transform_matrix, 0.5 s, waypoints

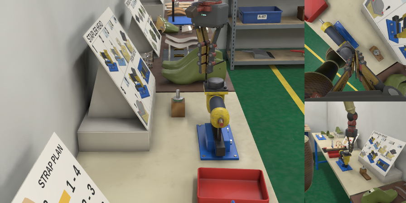R 517 63 997, 2 1 -100, 80 -60 1, 3. Base. Camera 583 1171 1355, 8 -92 -39, -100 -7 -3
matrix: 0.598 0.801 0.016 0.517 0.801 -0.599 0.006 0.063 0.014 0.010 -1.000 0.997; gripper: 0.003
base: 0.000 0.000 0.000

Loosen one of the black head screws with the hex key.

matrix: 0.616 0.787 0.020 0.517 0.787 -0.617 0.005 0.063 0.017 0.012 -1.000 0.990; gripper: 0.000
